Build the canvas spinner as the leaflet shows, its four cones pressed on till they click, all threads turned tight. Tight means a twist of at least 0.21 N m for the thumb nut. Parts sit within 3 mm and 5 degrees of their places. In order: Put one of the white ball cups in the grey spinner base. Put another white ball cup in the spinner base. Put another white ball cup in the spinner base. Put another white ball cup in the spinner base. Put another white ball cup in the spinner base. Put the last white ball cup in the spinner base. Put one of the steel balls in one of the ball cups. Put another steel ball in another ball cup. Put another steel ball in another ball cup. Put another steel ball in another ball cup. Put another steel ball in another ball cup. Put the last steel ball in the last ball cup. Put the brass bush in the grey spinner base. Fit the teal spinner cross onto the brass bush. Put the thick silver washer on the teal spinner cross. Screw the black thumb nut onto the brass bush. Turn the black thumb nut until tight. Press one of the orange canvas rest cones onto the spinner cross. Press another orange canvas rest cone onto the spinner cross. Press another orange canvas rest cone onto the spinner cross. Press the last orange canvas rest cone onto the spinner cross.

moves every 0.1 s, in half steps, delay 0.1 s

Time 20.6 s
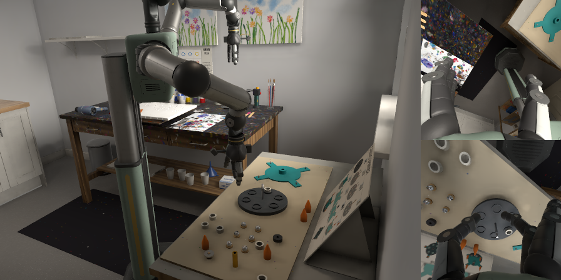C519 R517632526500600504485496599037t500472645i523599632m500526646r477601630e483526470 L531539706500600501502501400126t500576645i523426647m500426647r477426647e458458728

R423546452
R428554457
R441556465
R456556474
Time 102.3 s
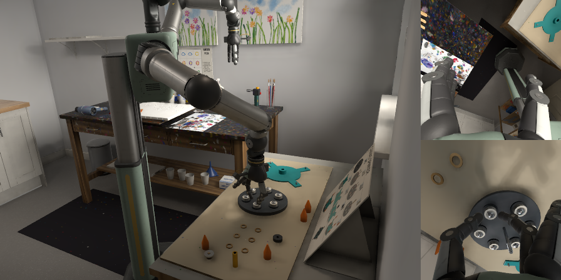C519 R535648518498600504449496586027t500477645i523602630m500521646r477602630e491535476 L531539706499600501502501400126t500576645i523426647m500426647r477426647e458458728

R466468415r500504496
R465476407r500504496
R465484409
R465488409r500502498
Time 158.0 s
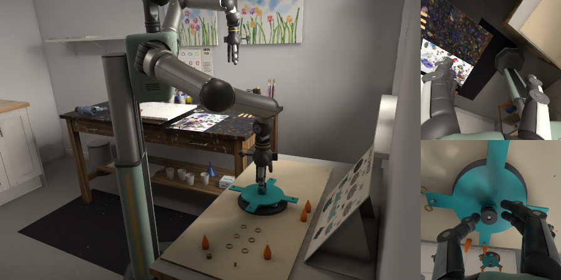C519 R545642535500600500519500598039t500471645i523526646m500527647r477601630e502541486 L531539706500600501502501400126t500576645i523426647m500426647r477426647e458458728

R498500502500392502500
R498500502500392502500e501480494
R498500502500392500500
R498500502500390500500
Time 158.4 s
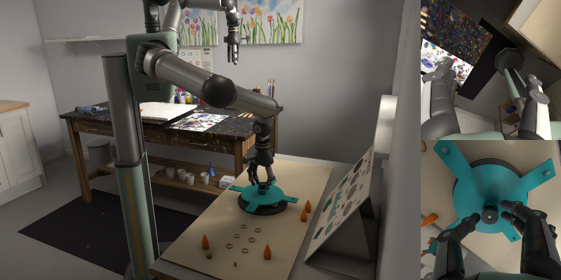C519 R545642535500600500439500580038t500471645i523526646m500527647r477602629e503538487 L531539706500600501502501400126t500576645i523426647m500426647r477426647e458458728

R496500501500392502500
R498500502502392500500
R498500502502390500500
R498500502500392500500i500501500e501482496
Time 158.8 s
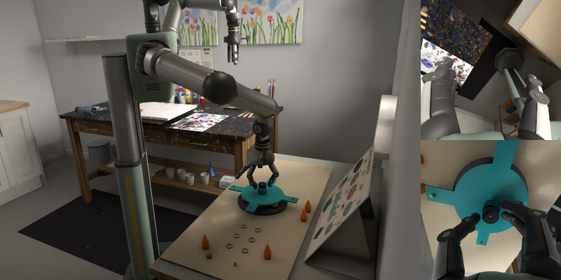C519 R545642535500600500400500509038t500471645i523526646m500527647r477602629e504536487 L531539706500600501502501400126t500576645i523426647m500426647r477426647e458458728

R498500502500392500500
R500500502500390500500
R497500504500390502500
R498500502500390502500
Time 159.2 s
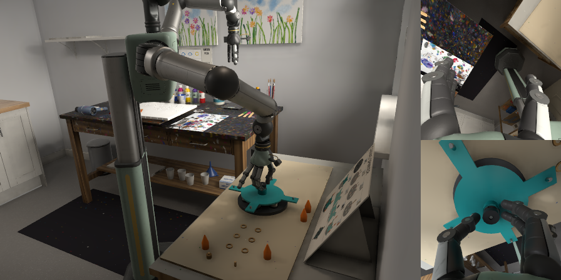C519 R545642535500600500426500432038t500471645i523527646m500527647r477602629e506532488 L531539706500600501502501400126t500576645i523426647m500426647r477426647e458458728

R500500502500392500500e502480498
R498500502502390500500
R500498502502392500500
R500500502500396500500t500502500i500499500m500498500
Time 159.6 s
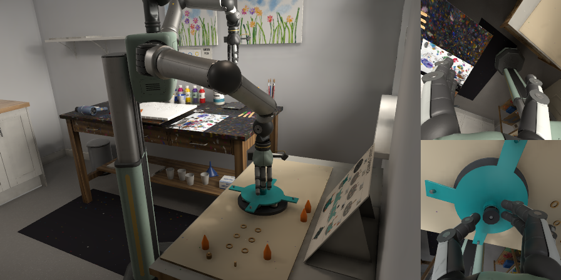C519 R545642535500600500500500400038t500471645i523527646m500527647r477602629e508528489 L531539706500600501502501400126t500576645i523426647m500426647r477426647e458458728

R498502502500414500500t500505500i500496500m500494500
R497500504500436500500
R497500504500466500500t500505500i500496500m500494500
Rt500505500i500496500
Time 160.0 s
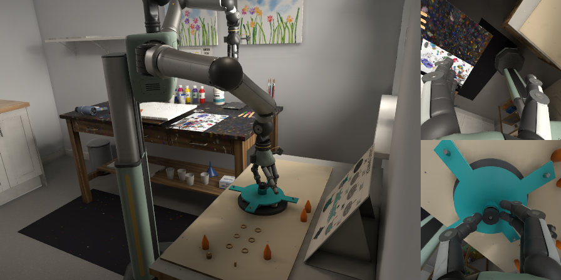C519 R545642535500600500555500416030t500475645i523524646m500523647r477602629e509526490 L531539706500600501502501400126t500576645i523426647m500426647r477426647e458458728

Rt500502499i500499500m500497499
Rt500507498i500496499m500493498r500497503
Rt500512496i500492498m500488496r500495504
R498500502500508500500t500516494i500490497m500486495r500494505
R498500502500522500500m500486495r500494505
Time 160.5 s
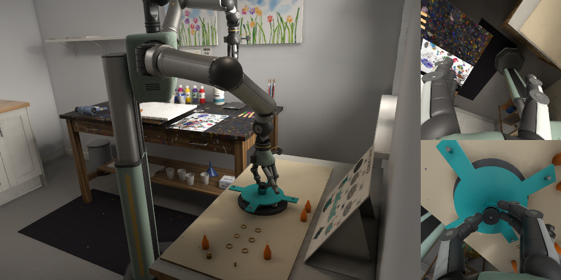C519 R545642535500600500556500417027t500477645i523519645m500522647r477600631e509526490 L531539706500600501502501400126t500576645i523426647m500426647r477426647e458458728

R498500502498556500500t500515495i500495498m500484495r500494505
R498500500498590500500t500513496i500498500m500485496r500493505e490508490
R498500502500606500500t500512496i500500501r500493504
R498500502500608500500t500511497i500502501m500487497r500493504
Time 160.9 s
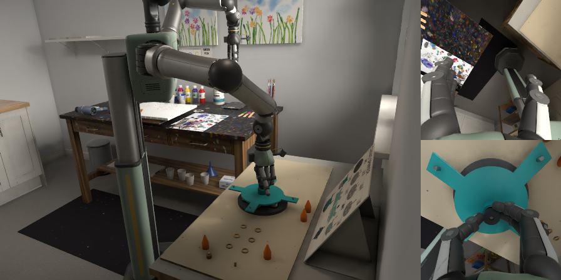C519 R545642535500600500518500402026t500478644i523511643m500522647r477593637e509527489 L531539706500600501502501400126t500576645i523426647m500426647r477426647e458458728

R496500501498610500500t500509497m500488496r500493504
R496500501498610498500t500508498i500503501m500489497r500493504
R495500503500612498500t500507498i500503501m500490497r500493504
R495500503500608500500t500506498i500503501r500494503
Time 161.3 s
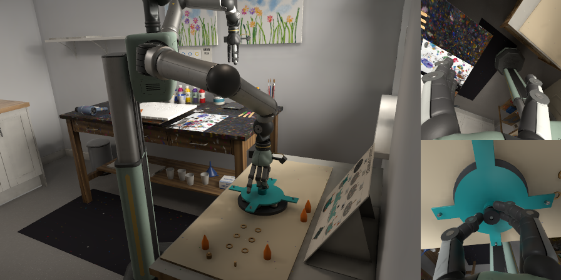C519 R545642535500600500439500421027t500478645i523513644m500523647r477584642e507531488 L531539706500600501502501400126t500576645i523426647m500426647r477426647e458458728

R495502505500610500500m500491497e489512492
R495500505500608500500t500506498i500502500r500497501
R495500505498608500500
R497502504498608500500t500508498i500500499m500490498
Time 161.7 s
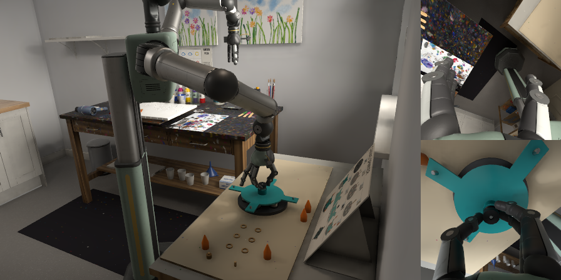C519 R545642535500600500400500492027t500477645i523516645m500522647r477579645e505534487 L531539706500600501502501400126t500576645i523426647m500426647r477426647e458458728

R497500504500610498500t500510497i500498499m500490497
R497500506500610498500t500511496i500497499m500489497e487510492
R497502506500610500500
R497500506500608500500i500499500
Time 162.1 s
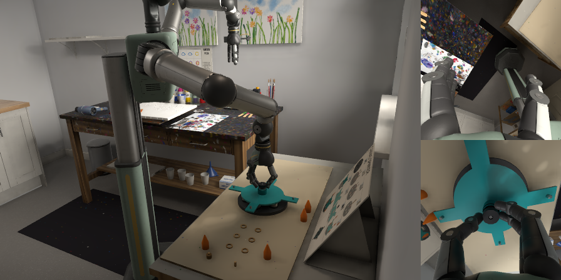C519 R545642535500600500427500568026t500477645i523515644m500521647r477577645e503537486 L531539706500600501502501400126t500576645i523426647m500426647r477426647e458458728

R497500506498608500500t500511497
R497500506498608500500
R497500506500608500500e489510494
R499500506500610498500
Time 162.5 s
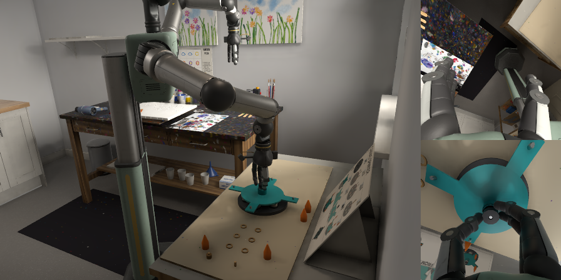C519 R545642535500600499500501600026t500477645i523514644m500521647r477577645e502541486 L531539706499600501502501400126t500576645i523426647m500426647r477426647e458458728

R499500508500608498500
R499500508500608500500t500510497i500501501m500491498
R499500506500608500500t500509497e491508494
R499502508498608500500
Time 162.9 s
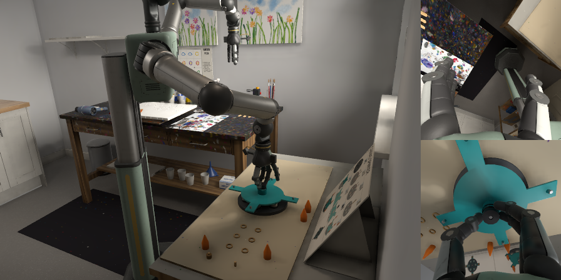C519 R545642535500600500574500567026t500477645i523514644m500521647r477577645e501544486 L531539706500600501502501400126t500576645i523426647m500426647r477426647e458458728

R499500508498608500500t500508497i500501500
R499500506500606498500t500506498m500493498
R499502506500588498500t500502500m500498500
R501500506500560500500t500499500m500501500
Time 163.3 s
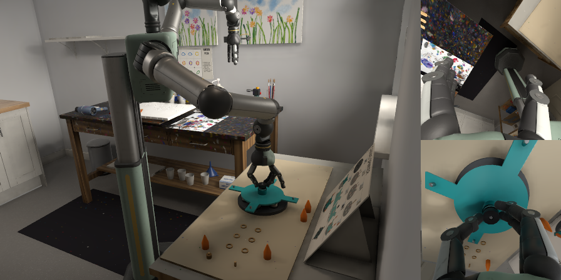C519 R545642534500600500600500491026t500477645i523516645m500522647r477577645e499546486 L531539706500600501502501400126t500576645i523426647m500426647r477426647e458458728

R501500506500526500500
R499502504500490500500t500499500i500501500e497492493
R499500504500444500500t500499500i500502500m500501500e497486491
R498500502500408500500t500497500i500504500m500503500
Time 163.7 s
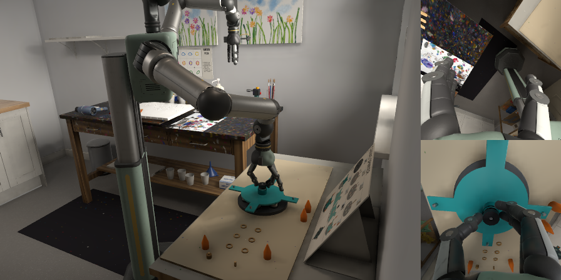C519 R545642535500600500595500470030t500476645i523516645m500523647r477577645e500547487 L531539706500600501502501400126t500576645i523426647m500426647r477426647e458458728

R498500502500394500500t500494500i500508501m500505500r500508496
R500500502500392500500t500494499i500508501m500504499r500516491
R500500502500392500500t500497499i500507501m500502499r500517491e499484494
R498500502500392500500t500500499i500504501r500516490
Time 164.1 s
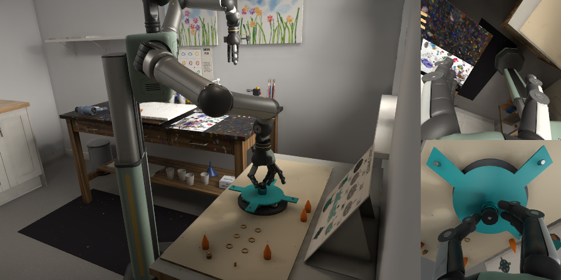C519 R545642535500600500590500544038t500471645i523522645m500527647r477584642e501545487 L531539706500600501502501400126t500576645i523426647m500426647r477426647e458458728

R497500504502394502500t500501500r500511492
R497500504502392502500
R499500504500392500500r500503497e501484494
R497500504500390500500r500502498
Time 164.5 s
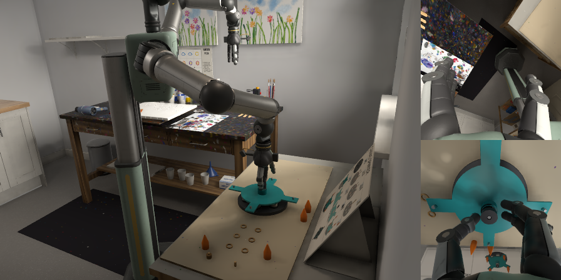C519 R545642535500600500529500596039t500471644i523526646m500527646r477600631e502542487 L531539706500600501502501400126t500576645i523426647m500426647r477426647e458458728

R497500506500390500500r500502498
R497500504500390500500r500504497
R497500504500392500500i500501500e499484494
R497500504500392500500r500502498
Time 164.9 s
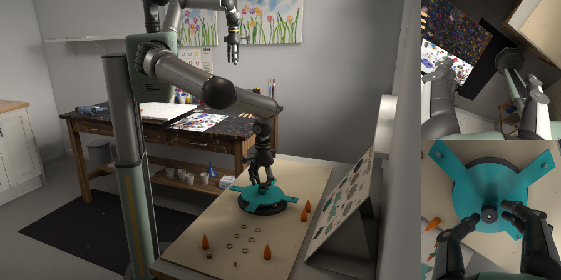C519 R545642536500600500448500586039t500471645i523526646m500527646r477601631e503539487 L531539706500600501502501400126t500576645i523426647m500426647r477426647e458458728

R495500503500390502500
R495500503500392502500
R495500503502390500500e497484493
R496500501502390500500
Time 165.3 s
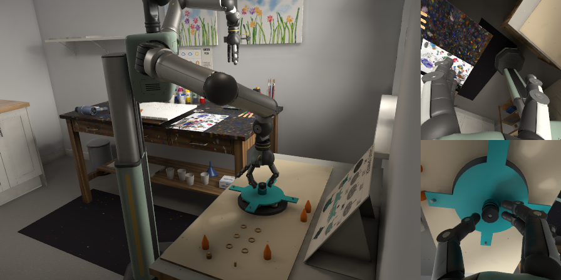C519 R545642536500600499402500520039t500471645i523527646m500527646r477603629e505536488 L531539706500600501502501400126t500576645i523426647m500426647r477426647e458458728

R496500501500392500500
R494500501500392500500
R496500501500390500500e501480496
R496500499500392500500
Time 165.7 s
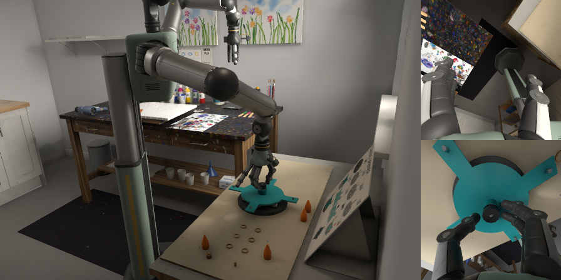C519 R544642536500600500420500441039t500471645i523527646m500527646r477603629e506533488 L531539706500600501502501400126t500576645i523426647m500426647r477426647e458458728

R496500499500392502500
R496500499500392502500
R498500500500390500500
R498500498502396500500t500501500i500499500m500499500
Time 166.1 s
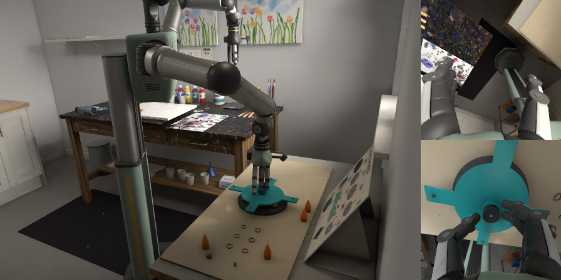C519 R544642535500600500490500400039t500471645i523527646m500527646r477603629e508529489 L531539706500600501502501400126t500576645i523426647m500426647r477426647e458458728

R498500498500414500500t500504500i500495500m500495500
R498500500500438500500t500508500i500492500m500492500e500484498
R498500502500468500500t500511500i500489500m500489500
Rt500511500i500489500m500488500
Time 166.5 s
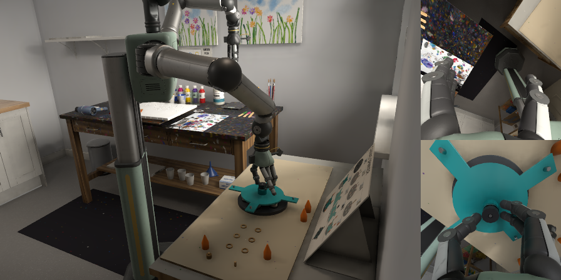C519 R544642534500600500552500415032t500474645i523523646m500524646r477602629e509525489 L531539706500600501502501400126t500576645i523426647m500426647r477426647e458458728

Rt500503499i500498499m500497499
R498502502500500500500t500513494i500493496m500488495r500495504
Rt500523489i500487493m500480491r500494505
Rt500526487i500485493m500478490r500494505
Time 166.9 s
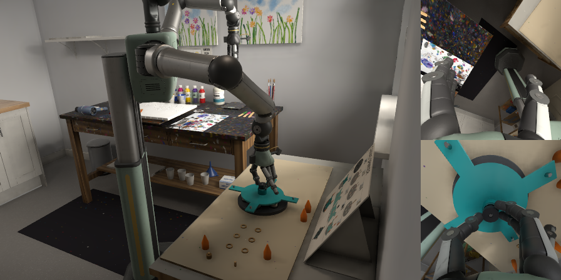C519 R544642534500600500556500417026t500478645i523515645m500521647r477602630e509525489 L531539706500600501502501400126t500576645i523426647m500426647r477426647e458458728

R500500502500502500500t500527487i500486494m500475490r500494505
R500498502500510500500i500488495r500494505
R498498502500524500500t500526488i500488496r500493505
R497500504500550500500i500489496r500493504
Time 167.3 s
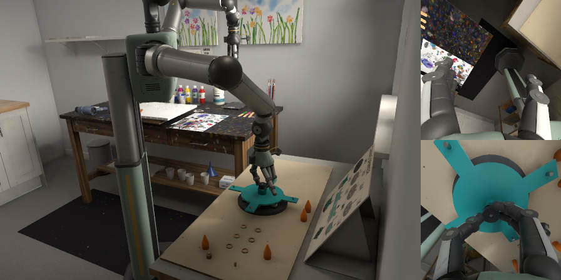C519 R544642534500600500554500416024t500479644i523511643m500521646r477594636e509525489 L531539706500600501502501400126t500576645i523426647m500426647r477426647e458458728

R497500506498574500500
R497500506498584500500t500524489i500491496m500477491r500494504
R497500506500586498500t500519492i500494498m500480493r500493504
R497500506500586498500t500522491i500492497m500478492r500493504
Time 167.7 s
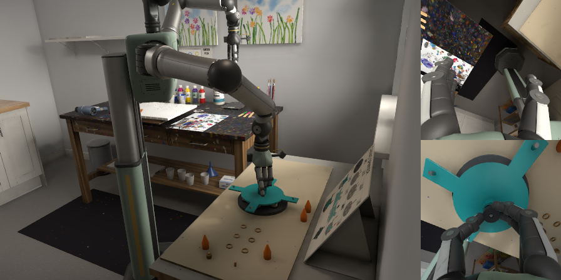C519 R544642535500600500507500400024t500480644i523511644m500521646r477587641e508528489 L531539706500600501502501400126t500576645i523426647m500426647r477426647e458458728

R497500506500584500500t500525489i500489496m500476490r500497501
R497500506500584500500t500526488i500488495m500474490r500498501
R499500506500586500500r500498501e489512492
R499500506500586500500m500474489r500497501
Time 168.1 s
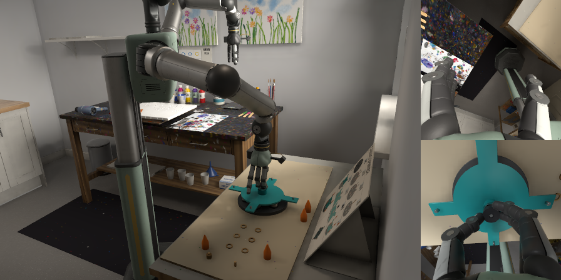C519 R544642536500600500445500416024t500480644i523511644m500521647r477581644e506531488 L531539706499600501502501400126t500576645i523426647m500426647r477426647e458458728

R499500506498586500500
R499500506498586500500
R499500506500586498500e489508492
R499500506500586498500
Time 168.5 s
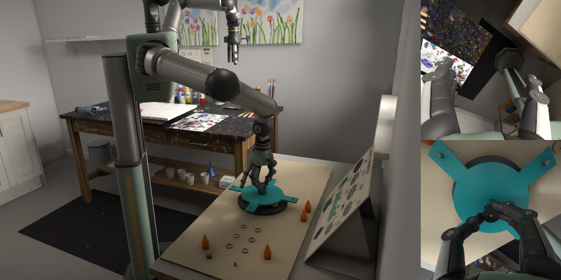C519 R545642536499600499406499467024t500480644i523511644m500521647r477578645e506534488 L531539706500600501502501400126t500576645i523426647m500426647r477426647e458458728

R499500506500584500500
R499500506500584500500
R499500506500586498500
R499500506500586498500
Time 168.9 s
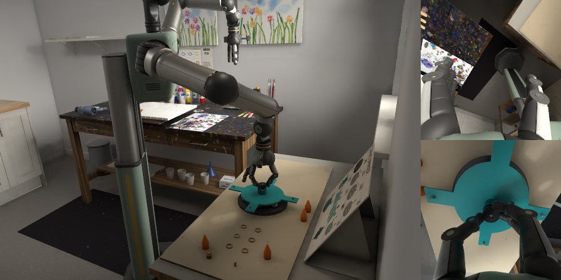C519 R545642536499600500405500532024t500480644i523511644m500521646r477578645e505536488 L531539706500600501502501400126t500576645i523426647m500426647r477426647e458458728

R499500506500586500500e493506495
R501500506500584500500
R499500506498586498500
R499500506498586498500
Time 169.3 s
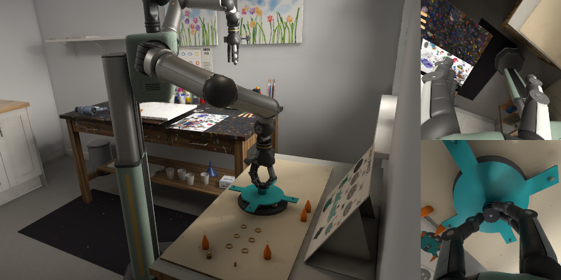C519 R546642535499600500444500583023t500480644i523511644m500521646r477578645e504538488 L531539706500600501502501400126t500576645i523426647m500426647r477426647e458458728

R499500504500584500500
R499500504500584500500
R499500504500586498500
R499500504500586498500e488504490
